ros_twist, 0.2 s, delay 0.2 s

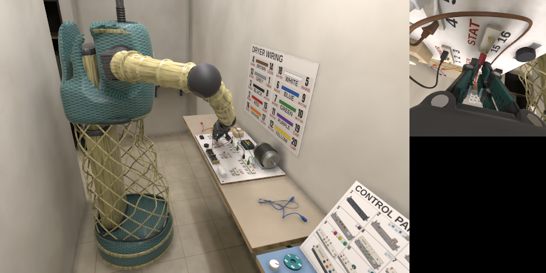R 560 -45 917, -17 68 -71, -97 -25 0, 11. Base. Camera 442 -1426 1589, 3 89 -45, 100 -2 3

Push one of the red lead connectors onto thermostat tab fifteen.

twist: {linear: {x: 0.003, y: -0.017, z: 0.004}, angular: {x: 0.00, y: 0.00, z: 0.00}}
gripper: {position: 0.009}
cmd_vel: {linear: {x: 0.000, y: 0.000}, angular: {z: 0.00}}
